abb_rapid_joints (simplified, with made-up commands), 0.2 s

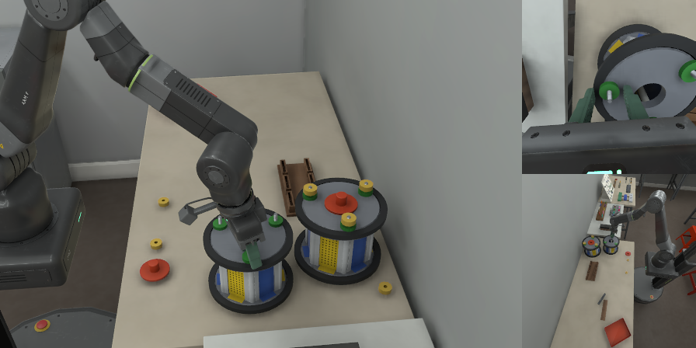R joints 19 42 81 8 49 -42, 567 -219 152, 17 6 -98, -31 95 0, 42. Torso joints 445. Base. Camera 545 -994 903, 5 81 -59, 100 -7 -2
MoveAbsJ [19.1,41.8,81.3,8.2,49.1,-42.1], v10, fine, tool0;
g_MoveTo 42.3;
Set_torso [445.0];
Set_base [0.0,0.0,0.0];

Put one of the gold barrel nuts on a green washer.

MoveAbsJ [19.1,39.7,80.6,7.9,51.8,-41.6], v50, fine, tool0;
Set_base [0.0,-0.1,0.0];
